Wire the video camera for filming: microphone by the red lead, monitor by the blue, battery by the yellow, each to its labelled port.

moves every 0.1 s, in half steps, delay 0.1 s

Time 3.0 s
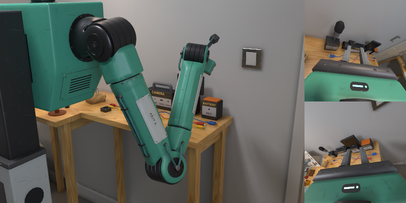C517 R546567566525540588582539459028e506619467 L448572647582536543556456430028e340613588

R524534557489532509500 L529530541487464510500
R521530552491530507500e498498562 L526528536487466510500e575508508
R512522541491524505500e566472497 L520520525492474509500e515480544
R505514529492518503500e642434434 L512514516495482507500e453446583
R504512518495514504500e677398412 L518506506495488504500e415398628
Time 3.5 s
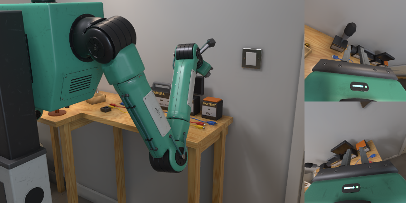C517 R552575580543550575567539436028e509618480 L455579657565547560576456453028e357615591

R504516515495512507500e666376430 L511510507495486504500e402352653
R504518518495512507500e647366461 L500520513494484505500e417322650
R504518518492516506500e623364488 L490526520489480506500e448326622
R506520513492518506500e591384510 L489524521489478506500e489376580
R508522514492520506500e561412529 L496520518491478505500e519434546
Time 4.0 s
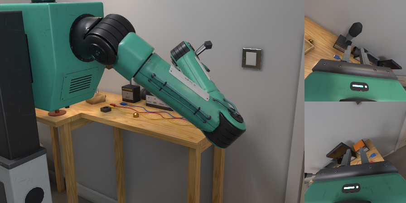C517 R553579585551555566555538426028e548589466 L458583660553553566584457467028e338580625

R504528518491522507500e540442550 L504524512491476507500e544480527
R502530522489528509500e523462568 L506526511487470510500e560498519
R497532522487530510500e506482576 L505530509487466510500e567506514
R493532521487532510500e495496578 L504530505487466510500e567502514
R488532514489532509500e488504573 L500528500487466510500e561492516
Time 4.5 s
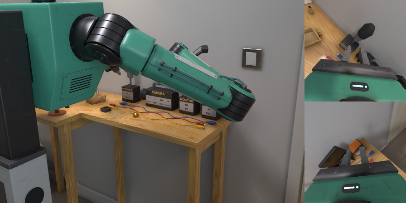C517 R554587591560564548534534412028e557574479 L459590663531563572592461494028e348571633

R485532510489532509500e488502568 L498526497487466510500e558486516
R481532505489530509500e489494564 L494528492487466510500e555486515
R478532502489530509500e491490563 L491528489487466510500e553486512
R479532499489532509500e489490560 L488528484487466510500e549486510
R478530497487532510500e487490558 L486528483487464510500e547486509
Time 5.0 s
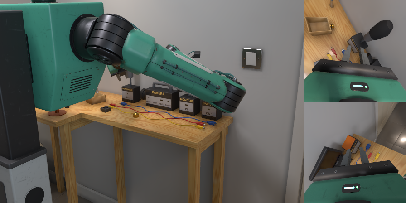C517 R550596593565572523505526404028e555573496 L458598662503572569592471526028e362569636

R475530497487532510500e486490557 L485528481487464510500e545486505
R473532498489532509500e485490555 L487528480486466508500e544488504
R474532500489530509500e486482554 L488526481488466507500e541488503
R474532500487530510500e495460555 L487528480489466509500e541490501
R476530499487532510500e498446555 L487526480487466510500e541490501
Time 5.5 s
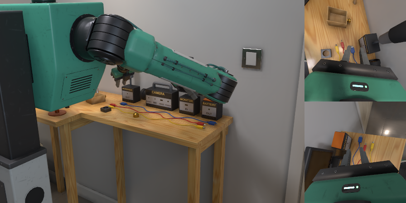C517 R544605593562578497476515404028e552570510 L455606658477579557581483556028e373565638

R475530497489532509500e492452555 L487526480487466510500e538488500
R473530498489532509500e487464551 L488528479486464508500e539478505
R473528498489530509500e481474548 L490526480488466507500e539470508
R479522499491526507500e482484539 L491520482491472507500e531476504
R483514498494518505500e485492527 L492512486492480506500e524486501
